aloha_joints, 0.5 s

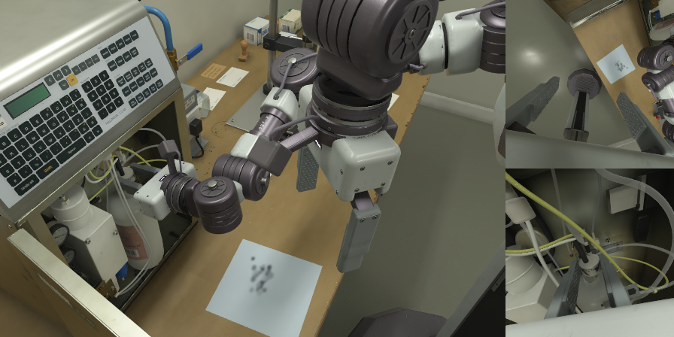R joints 71 26 -97 73 21 -94 -91, 747 -310 259, 65 -73 -21, -75 -67 0, 33. L joints 137 4 -118 80 -78 50 159, 513 40 465, 0 0 -100, 0 -100 0, 104. Torso joints 806. Camera 672 291 817, -21 -69 -70, -96 28 1
[2.395, 0.073, -2.051, 1.396, -1.357, 0.871, 2.784, 1.00, 1.242, 0.449, -1.688, 1.270, 0.370, -1.641, -1.582, 0.32, 0.806]

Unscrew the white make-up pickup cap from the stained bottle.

[2.396, 0.085, -2.045, 1.411, -1.356, 0.864, 2.791, 1.00, 1.326, 0.470, -1.857, 1.288, 0.391, -1.622, -1.512, 0.00, 0.806]
